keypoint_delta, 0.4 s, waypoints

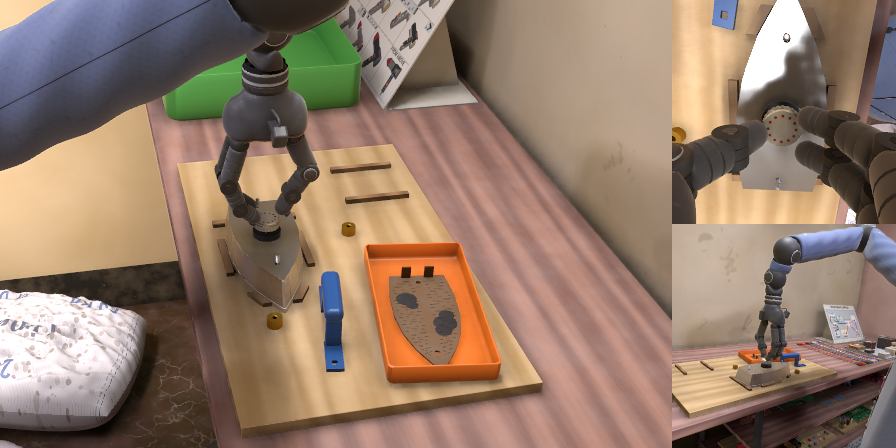R -75 717 1182, 0 100 0, -97 0 -24, 22, tips 0 -25 176, 15 20 178, -15 20 178. Base. Camera 830, 2 53 85, 100 -3 0

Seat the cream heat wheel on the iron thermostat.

R500499500488501497513501503t500506500i500492500m500492500 B500500500
